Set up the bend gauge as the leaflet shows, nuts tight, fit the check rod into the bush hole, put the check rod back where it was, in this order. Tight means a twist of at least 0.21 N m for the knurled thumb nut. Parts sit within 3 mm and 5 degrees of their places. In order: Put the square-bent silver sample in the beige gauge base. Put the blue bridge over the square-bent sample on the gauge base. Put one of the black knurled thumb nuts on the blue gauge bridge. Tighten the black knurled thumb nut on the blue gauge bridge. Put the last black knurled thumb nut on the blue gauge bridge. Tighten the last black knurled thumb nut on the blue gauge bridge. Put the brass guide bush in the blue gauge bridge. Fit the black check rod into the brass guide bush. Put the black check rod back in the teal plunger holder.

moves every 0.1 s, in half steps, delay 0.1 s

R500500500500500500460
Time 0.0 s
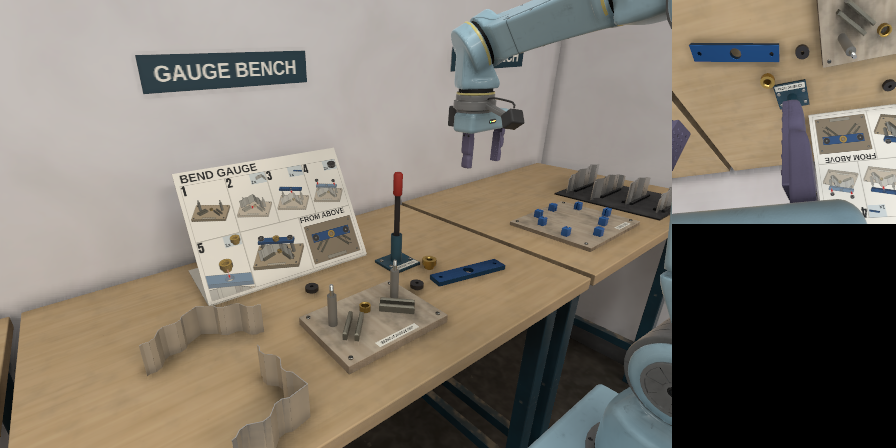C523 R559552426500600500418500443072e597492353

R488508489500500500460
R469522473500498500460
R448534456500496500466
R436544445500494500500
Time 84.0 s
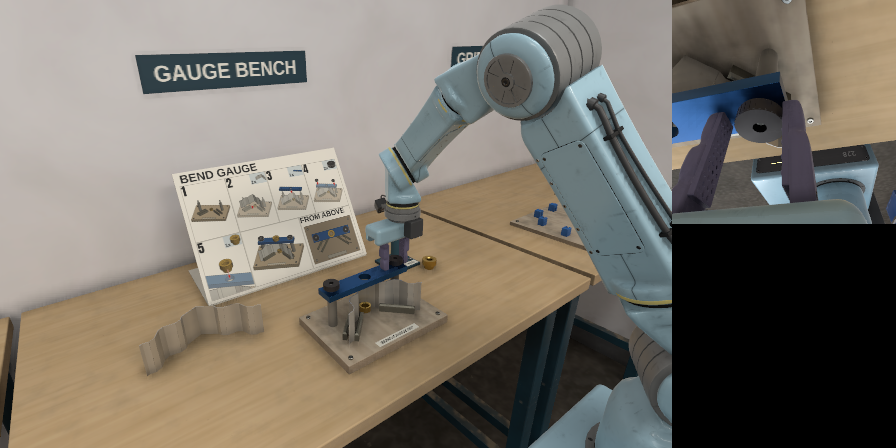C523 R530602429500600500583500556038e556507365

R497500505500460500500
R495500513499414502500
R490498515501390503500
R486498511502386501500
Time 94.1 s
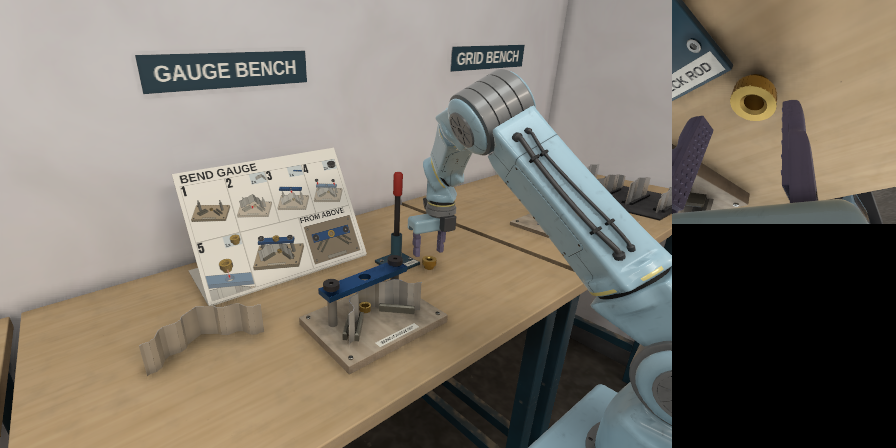C523 R559618468500600500595500533054e557524398

R495530497
R496518498
hold
hold
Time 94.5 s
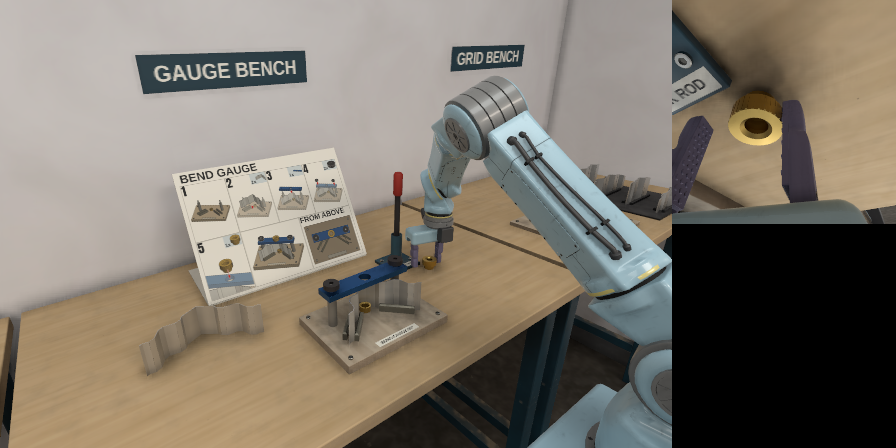C523 R558623467500600500595500533054e556527400

hold
R498500499500500500460
R498500499500500500460
R497500501500500500460
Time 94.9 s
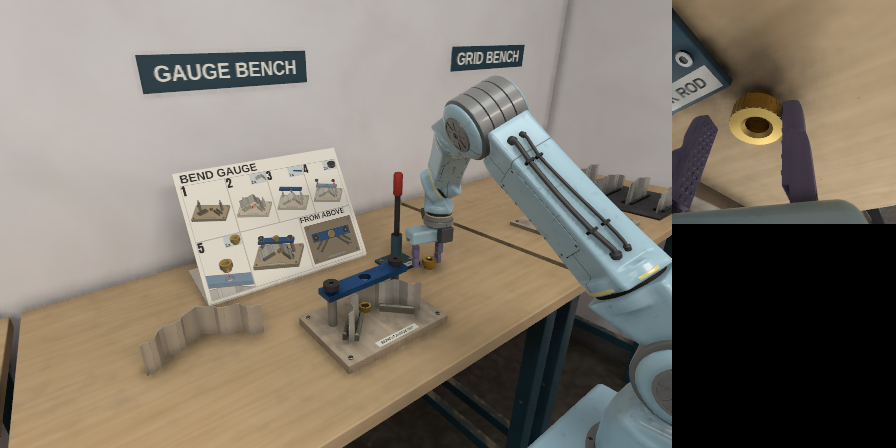C523 R558623467500600500594500533039e556526400

R499500502500500500461
R500500500
hold
hold
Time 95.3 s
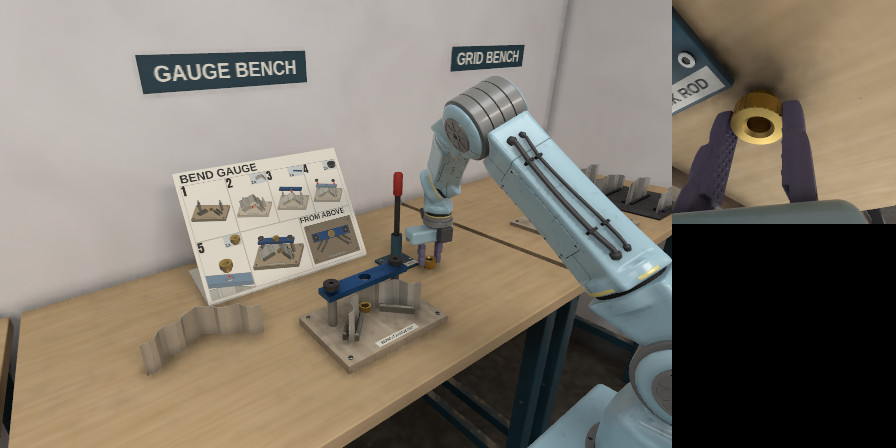C523 R558623467500600500594500533032e556527400

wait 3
R498474495
R497446485
R493426461
R491424439
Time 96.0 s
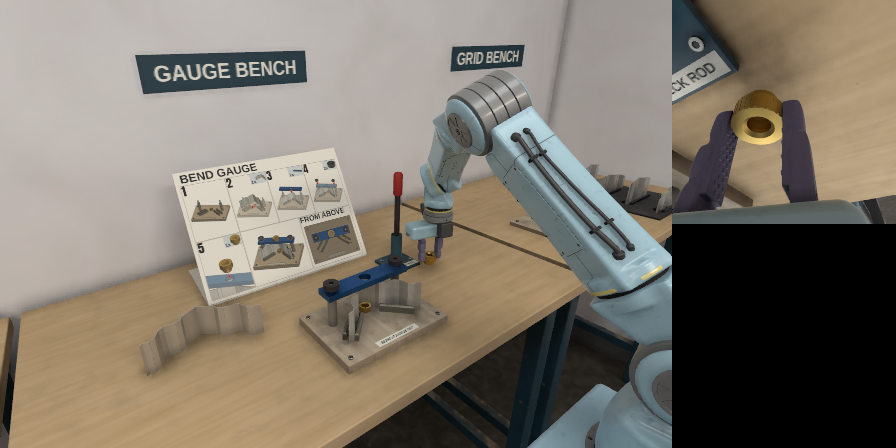C523 R557618466500600500594500533032e556523396

R488424431
R487424428500498500500
R479432427500490500500
R469442424498478499500
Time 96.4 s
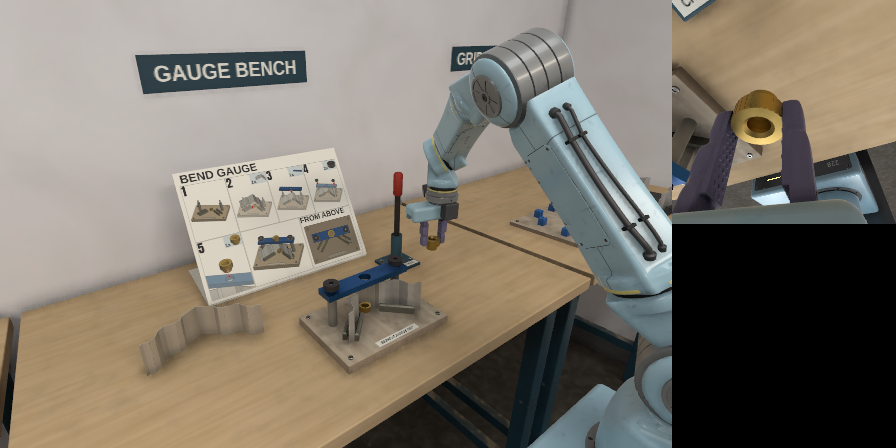C523 R555601452500600500594500533032e560510380

R454458423498464499500
R439472422500448500500
R427488427500434500500
R420498437500424500500
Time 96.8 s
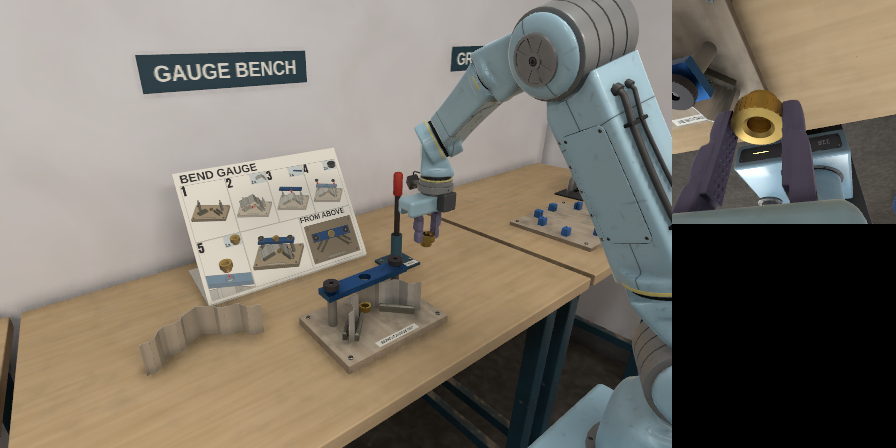C523 R545592435500600500582500557032e566502365

R419504452498418499500
R419504466498416499500
R420506477500416500500
R420508484500416500500
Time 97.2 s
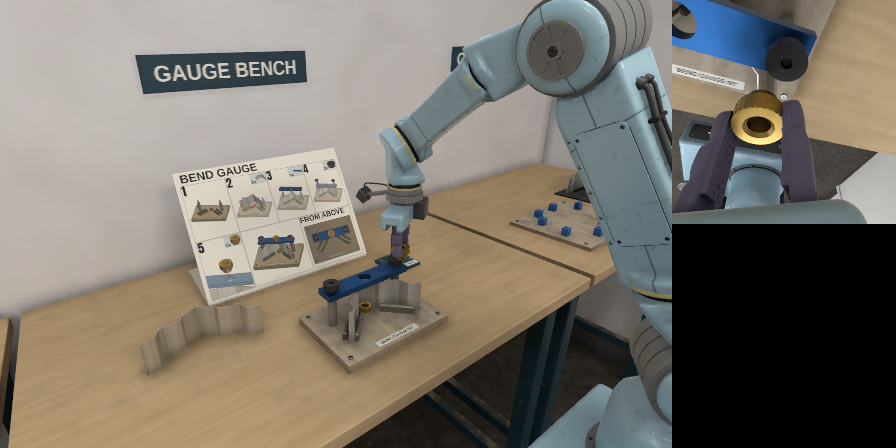C523 R528592424501600500535500593032e564501362

R428508491499424502500
R440508494499434502500
R460510495500454500500
R477514497500476500500
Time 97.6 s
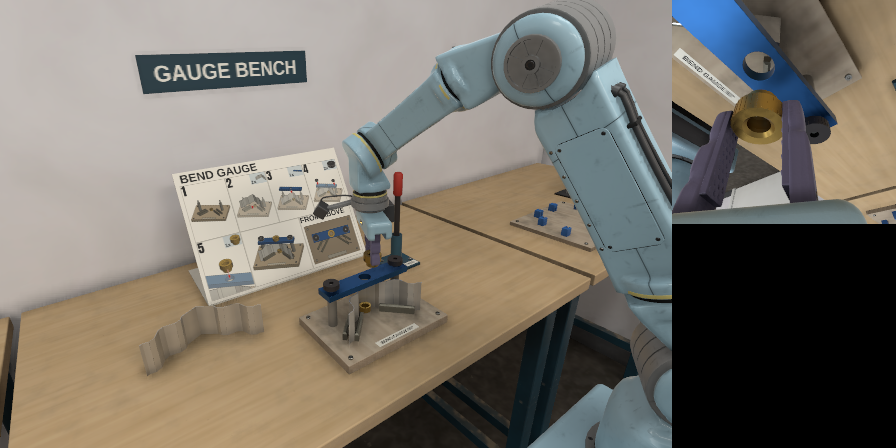C523 R512594421501600500479500598032e559505365

R489510499500490500500
R498502499
hold
hold
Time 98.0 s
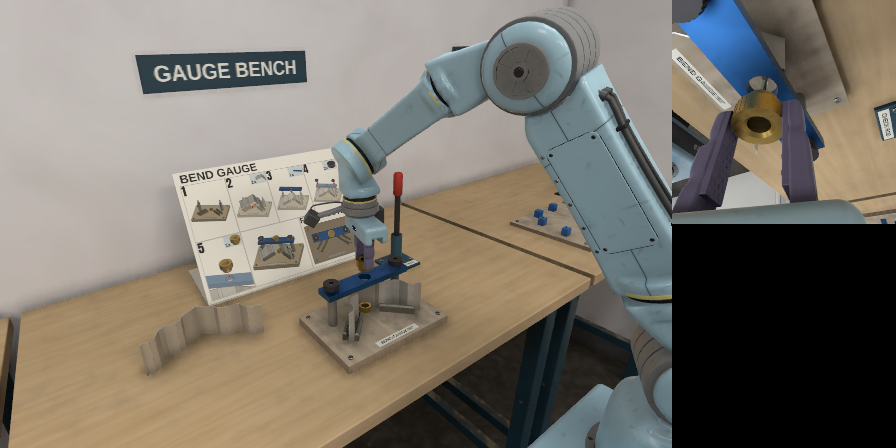C523 R509596421501600500467500594032e557506366

R500510500
R498520499
R498522499
R501518498
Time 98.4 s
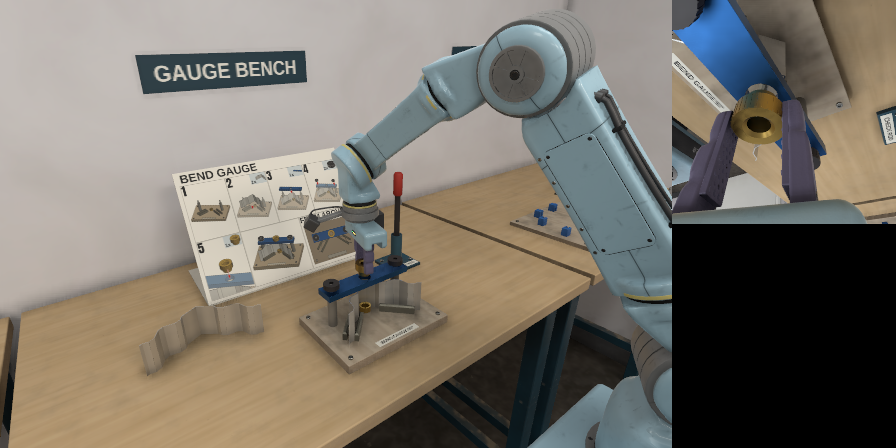C523 R509599421501600500467500595032e556507366

R501518498
R498520499
hold
R500504500
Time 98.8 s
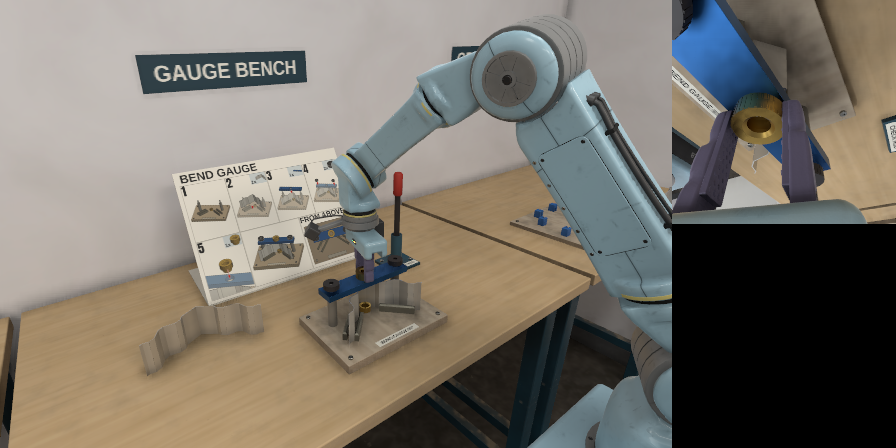C523 R509602420501600500468500595032e554508367

hold
hold
R500504500500500500514
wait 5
R500502500
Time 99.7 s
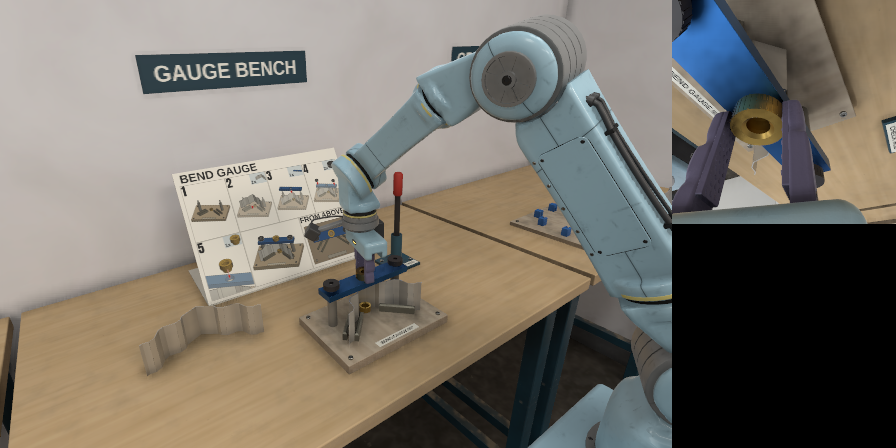C523 R509603420501600500467500595039e554508367

hold
R499492502
R498480504
R503456513
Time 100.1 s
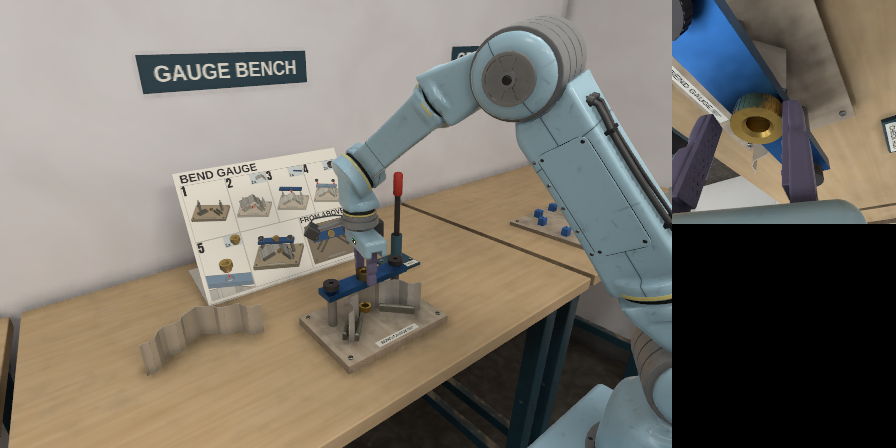C523 R509602421501600500467500595046e554508367

R508426524500502504500
R511408535499506506500
R515402541496506507500
R516404544496506507500
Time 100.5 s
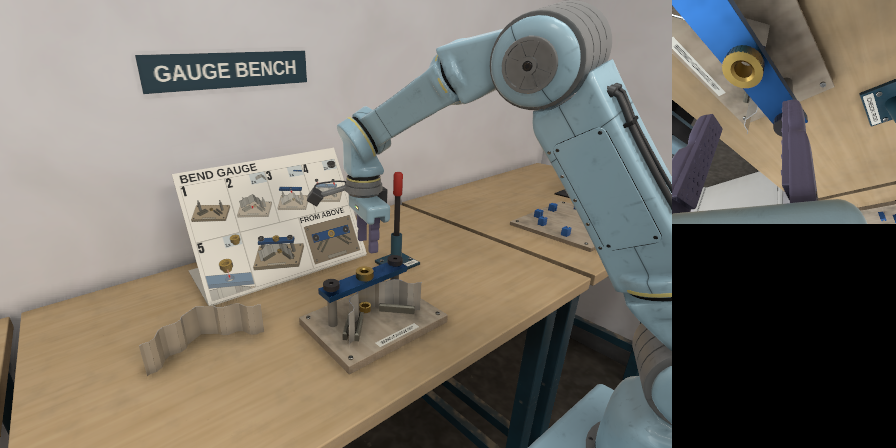C523 R511583427497600499470500595046e561504367

R520402548498506508500
R524410555497508510500
R526424565496510512500
R531442581497510514500
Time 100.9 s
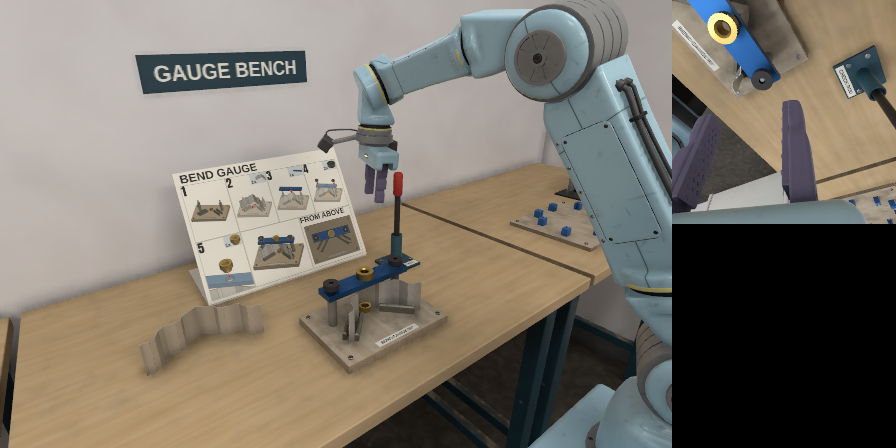C523 R515565437491600497475500597046e565504370

R536464592496512516500
R539486600496512516500
R540502603498514517500
R537514599500514518500
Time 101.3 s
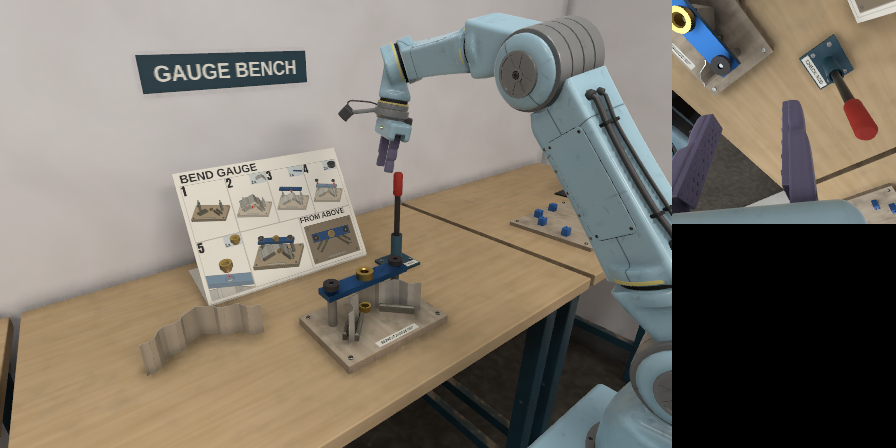C523 R523558457480598496483500599046e567508383

R537522595498512517500
R533526582499510515500
R522524558501508512500
R514516534501504507500
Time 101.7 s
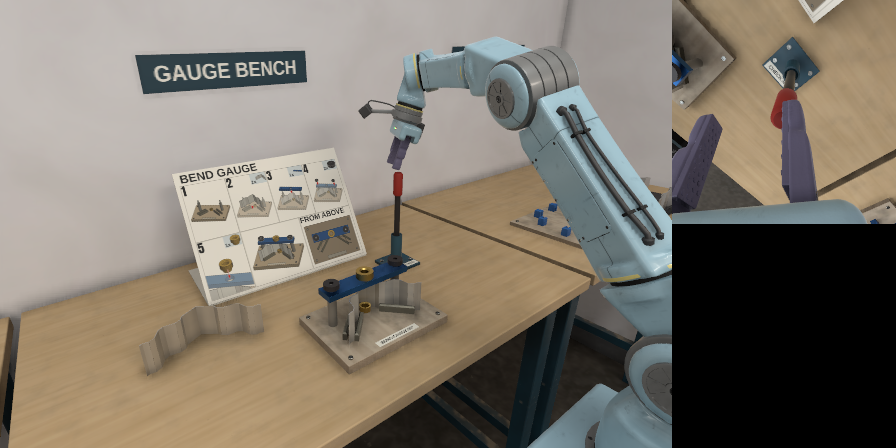C523 R531563477467594497492500600046e571518400

R505508516
hold
hold
hold
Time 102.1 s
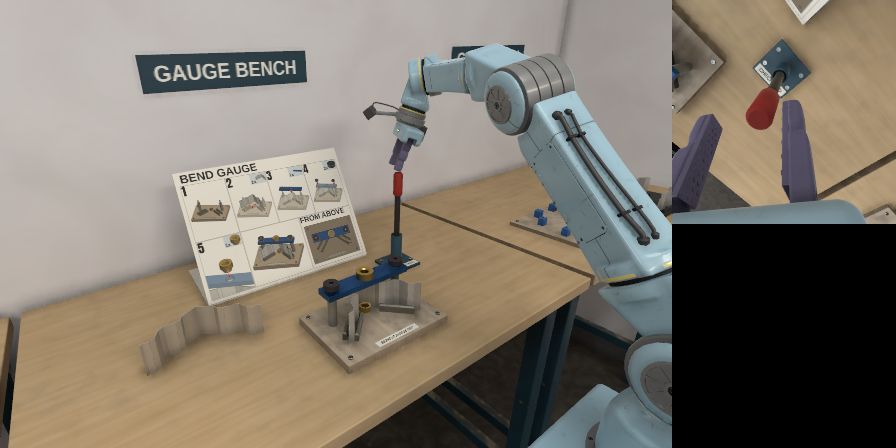C523 R531564479466594498493500600046e571519402

R502520492
R504538484
R503548486
R501548494
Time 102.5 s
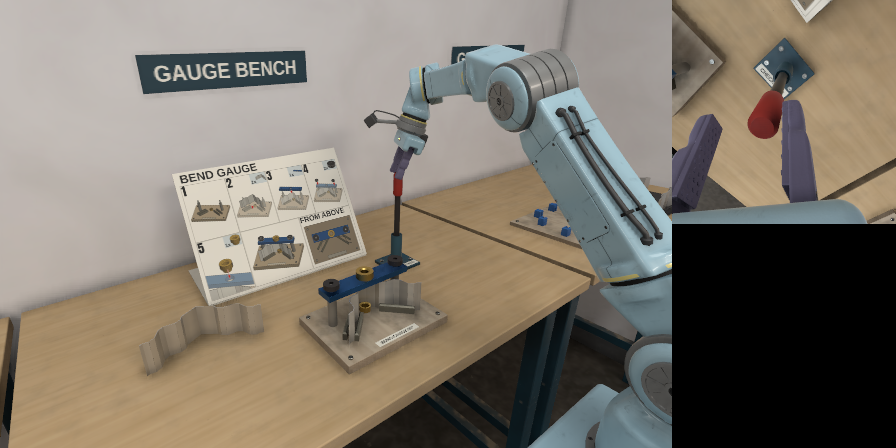C523 R532569477466594498493500600046e571517400

R501546498
R501538498
R501522498502500501500
R500508500
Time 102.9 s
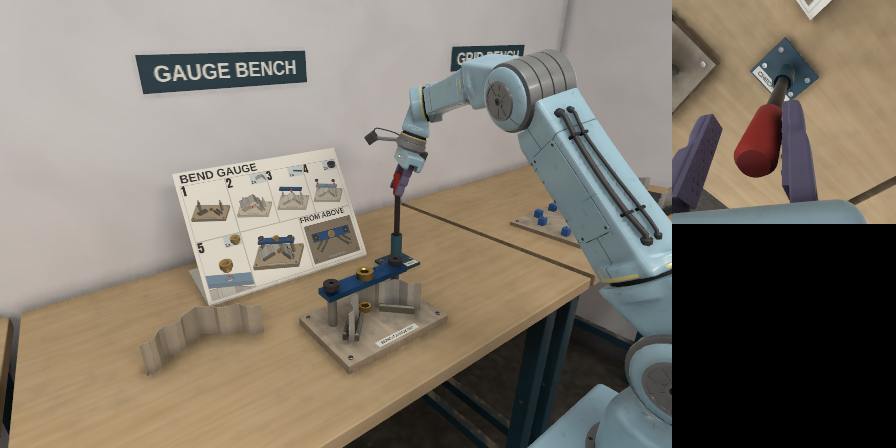C523 R532579476466594498493500600046e570517399

hold
hold
R501500498500500500460
R500500496500500500460
R499500497500500500460
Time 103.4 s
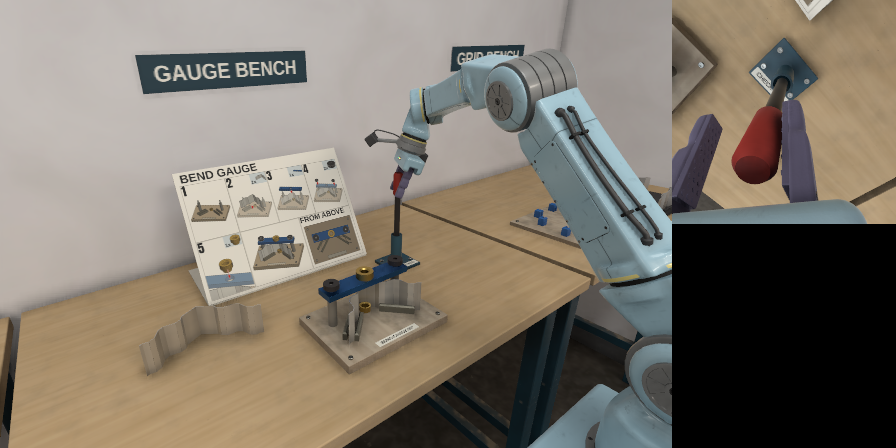C523 R532579476466594498493499600046e570517399

R500500500500500500461
hold
hold
R500470500
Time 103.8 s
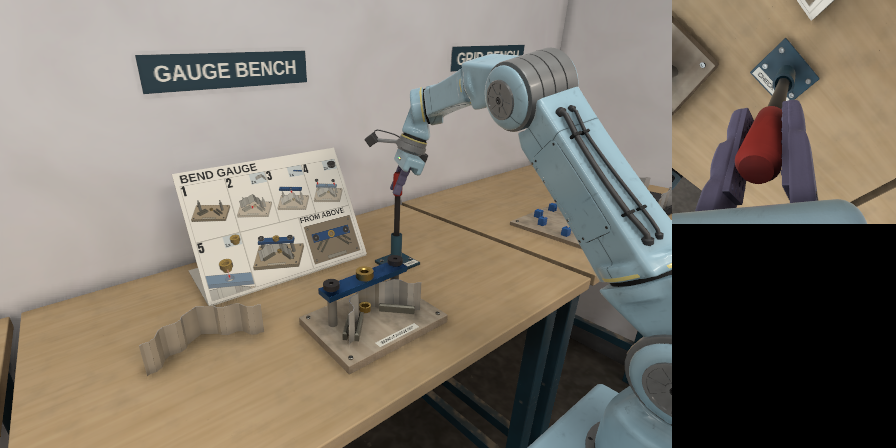C523 R532579476466594498493499600021e570517399

R500438500
R501416498
R502408501
R500404500500502500500
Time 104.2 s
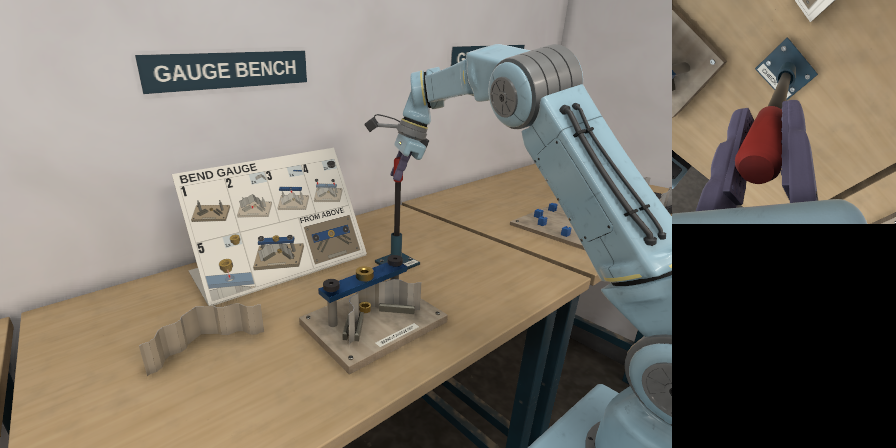C523 R532568476466594498493499600021e572516398

R497406492
R481432457
R465462419
R456484397
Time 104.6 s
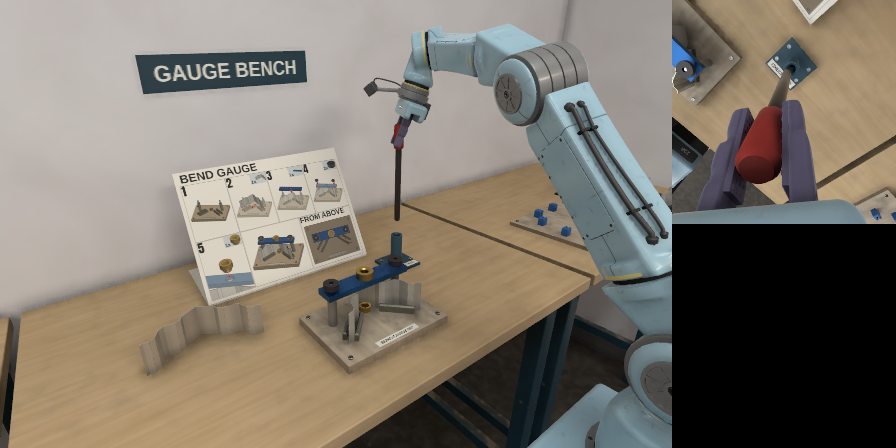C523 R531550472466594498493499600021e573513395

R459496396
R460500397
R459498396
R458498398
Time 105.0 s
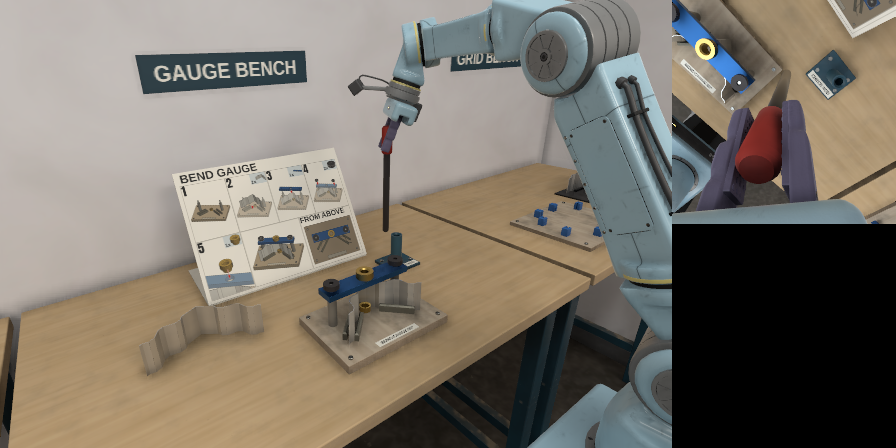C523 R521548450465594499494499600021e574502376

R458498398498498499500
R460498401
R465498415
R477504444500500500500
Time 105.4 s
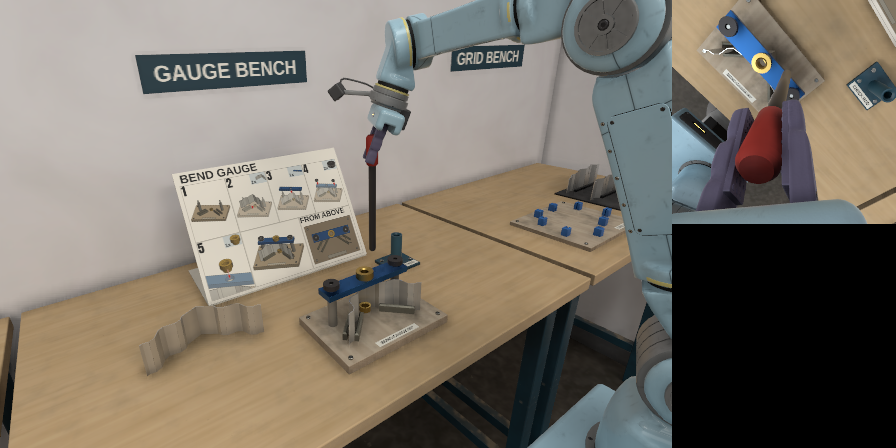C523 R511548425466594498493499600021e579496359

R488510467
R496508487
hold
hold
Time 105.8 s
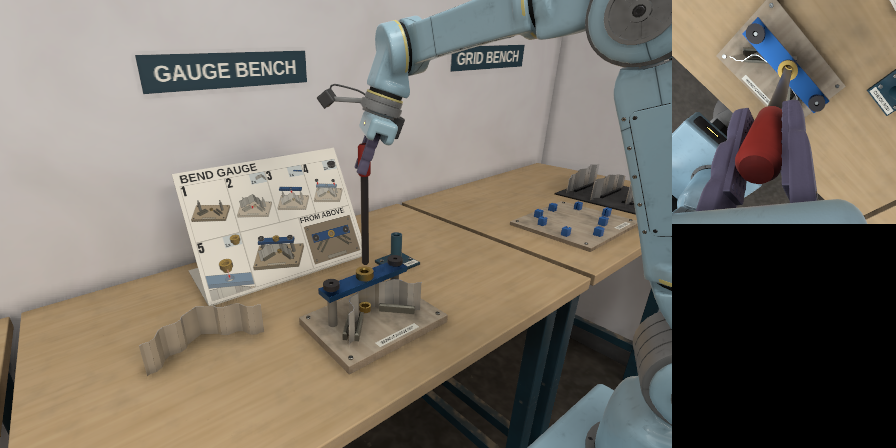C523 R508550419466594498493499600021e580495357

hold
R499510502
R496522503
R496528503
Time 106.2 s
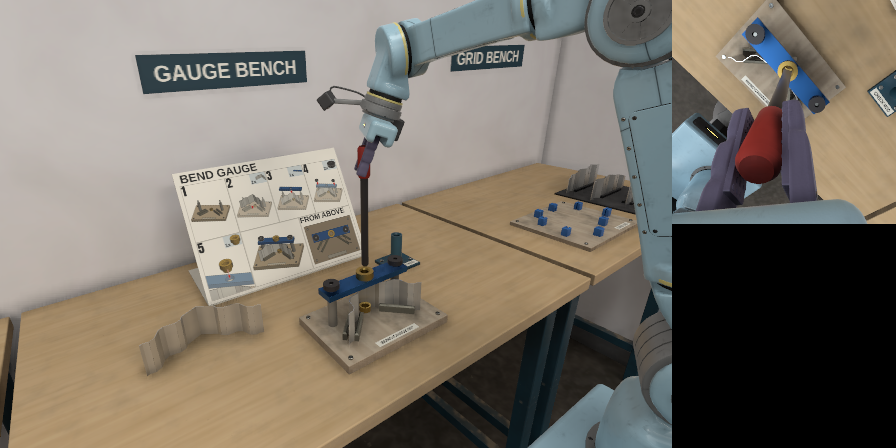C523 R508551419466594499493499600021e579495357

R500530500
R503542499
R500558500
R500564500
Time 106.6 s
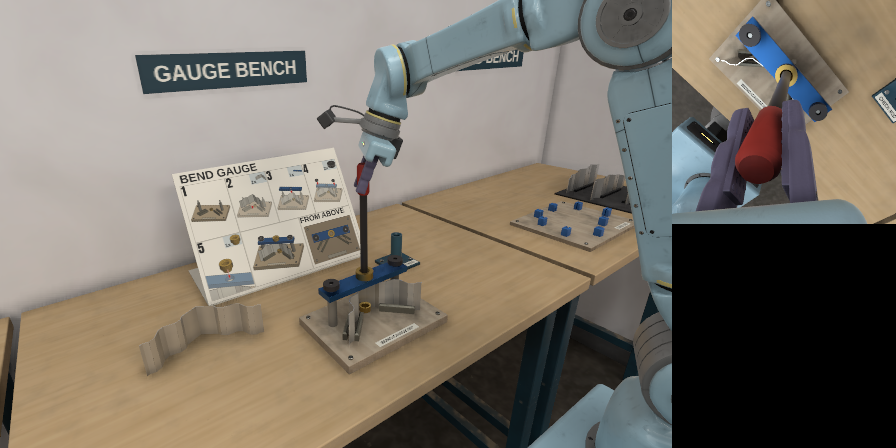C523 R508560419466594499493499600021e578496358

R500560500
R500546500
R500536500
R500528500
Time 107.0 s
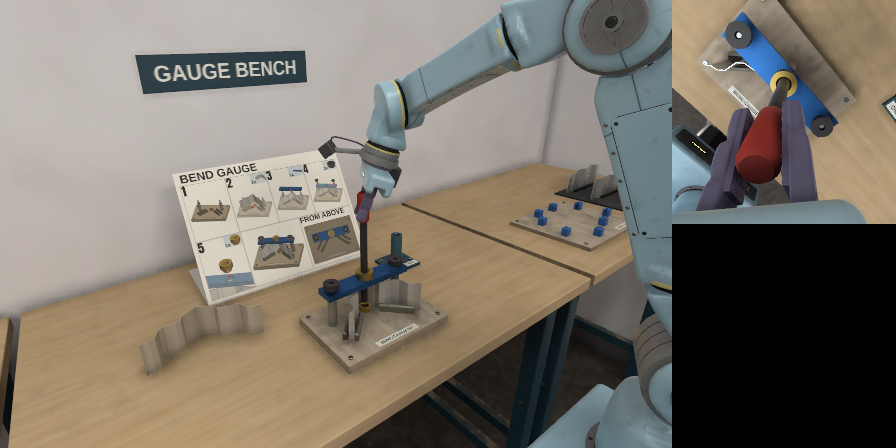C523 R508573419466594499493499600021e575497360

R501522498499500502500
R500512500
hold
hold
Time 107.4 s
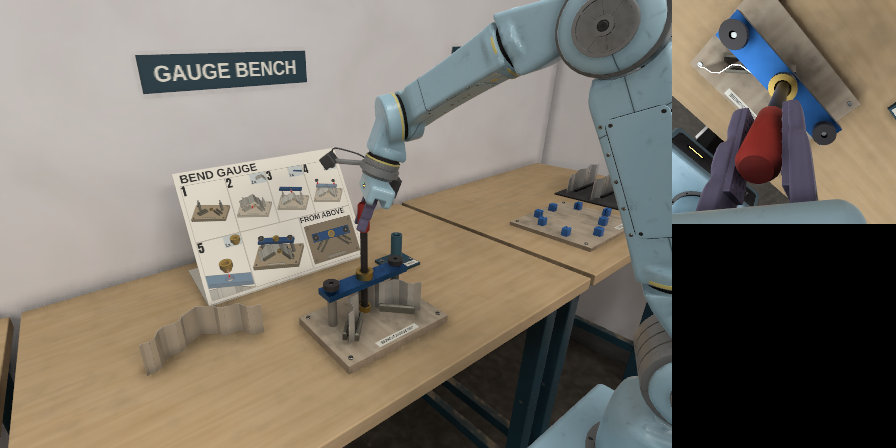C523 R508576419466594498493499600021e574497361

hold
R499500502500500500517
hold
R500500504
R500500504
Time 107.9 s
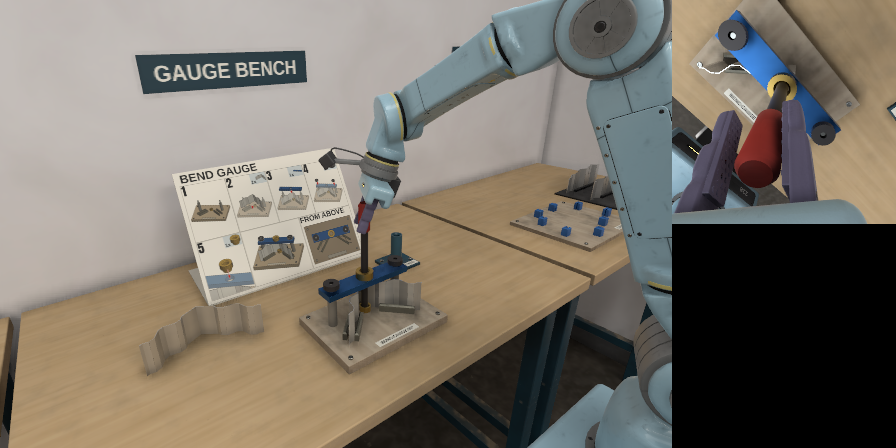C523 R508576420466594498493499600038e574498361

hold
hold
hold
hold
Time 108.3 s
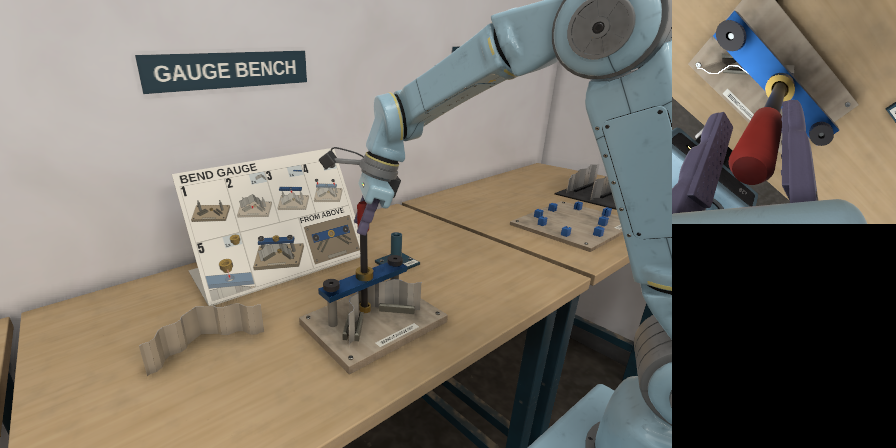C523 R508576420466594498493499600038e574498361

hold
hold
hold
hold
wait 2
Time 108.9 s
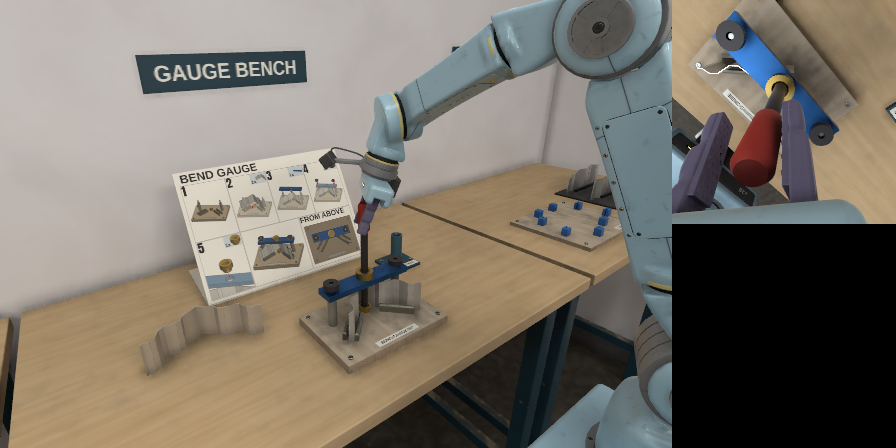C523 R508576420466594498493499600038e574498361

hold
R501500498500500500462
R503500495
hold
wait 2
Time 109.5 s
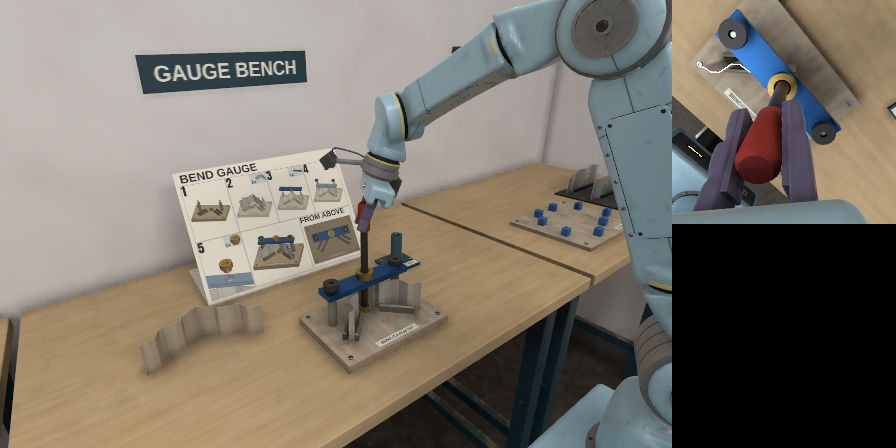C523 R508576419466594498493499600021e574497361

R500470500
R500438500
R502418501
R502410501
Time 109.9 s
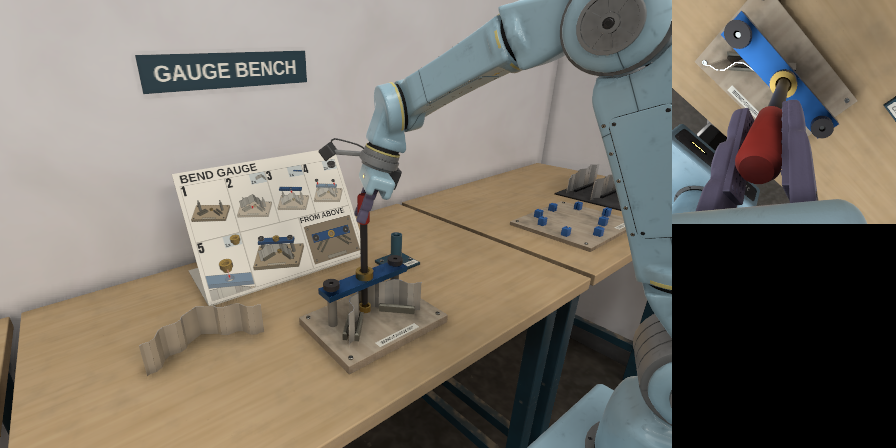C523 R508570419466594498493500600021e576497360

R501406503
R504408506
R514420534
R526434565
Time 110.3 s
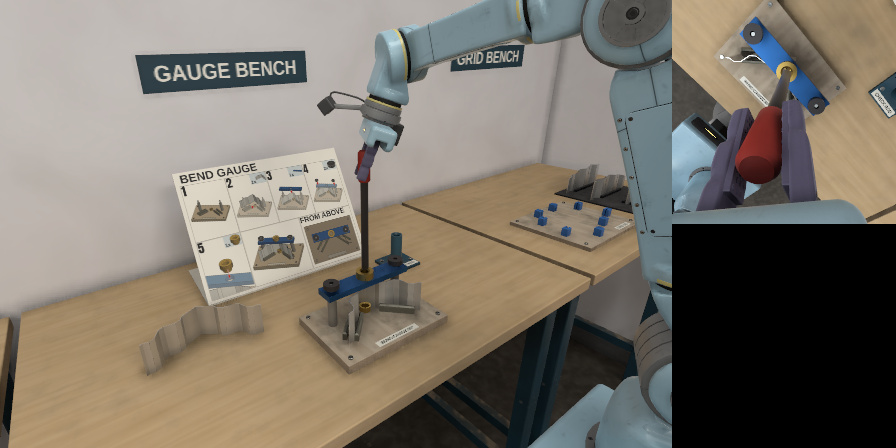C523 R509548420466594498493500600021e579496359

R534448587
R539460596
R540476599
R541486604
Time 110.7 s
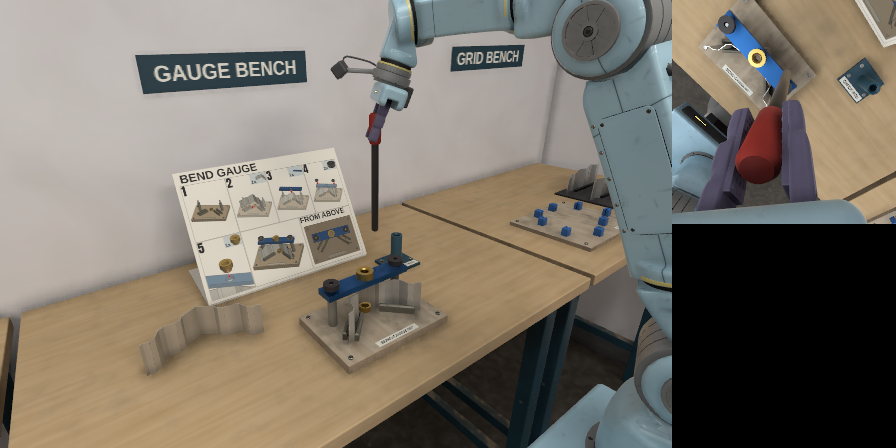C523 R516538436466594498493500600021e576499368

R542500602
R541514600
R540536594
R534556582
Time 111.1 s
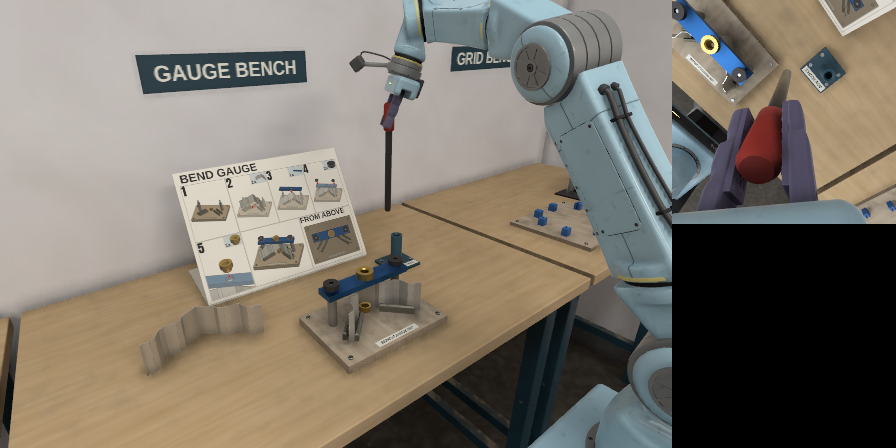C523 R525538459466594498493500600021e573508386

R529570566
R520572548
R512558529
R504536513
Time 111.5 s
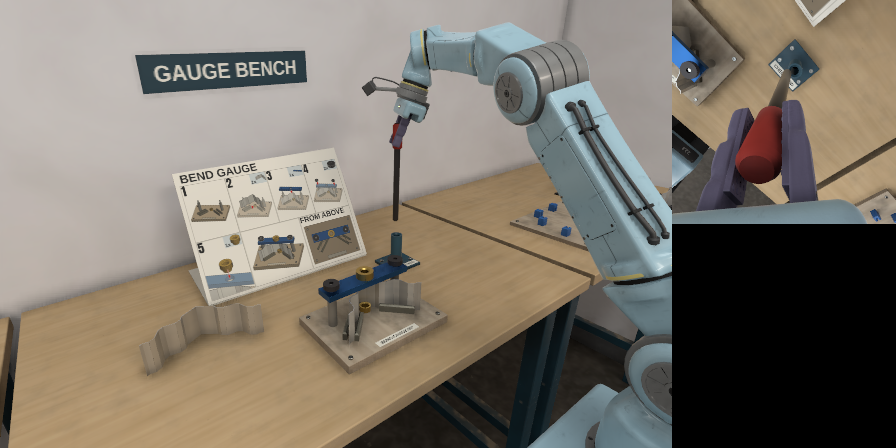C523 R531554475466594498493499600021e572516398

R503516504
hold
hold
hold
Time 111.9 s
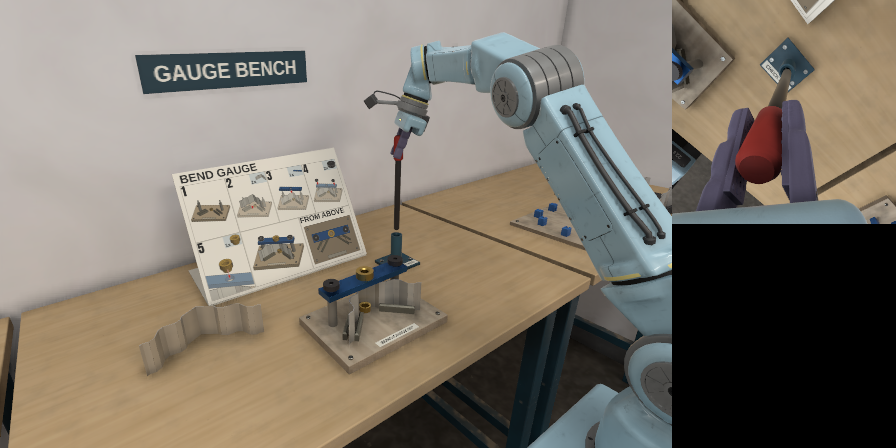C523 R532558476466594498493499600021e572516399

hold
R501510498
R501522498
R500528500
R500530500
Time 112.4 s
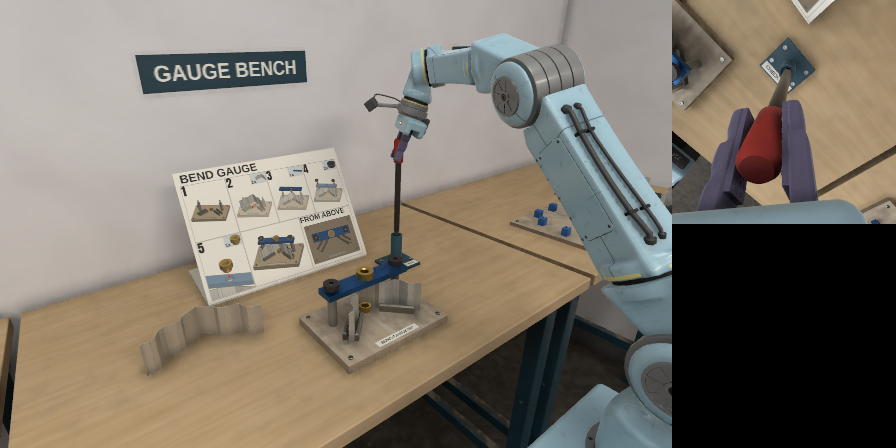C523 R532561476466594498493499600021e572516398

R499542497
R500552500
R500554500
R500554500
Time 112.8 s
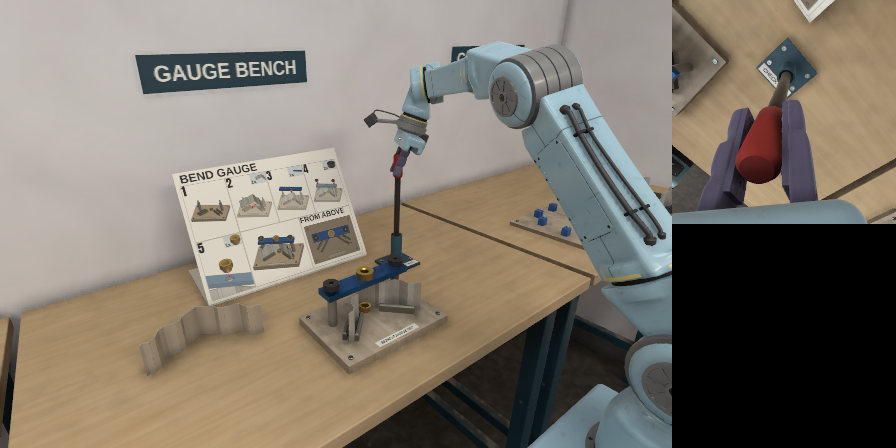C523 R532569476466594498493499600021e571516398

R501542498
R500526500
R500512500
hold
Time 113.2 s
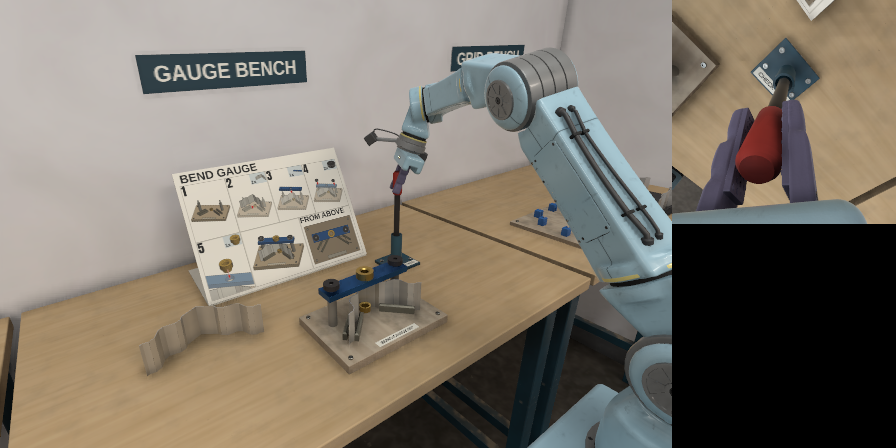C523 R532579476466594498493499600021e570517399

hold
R500504500499500502540
R500504500499500502540
R500502500500500500540
R500498500500500500540
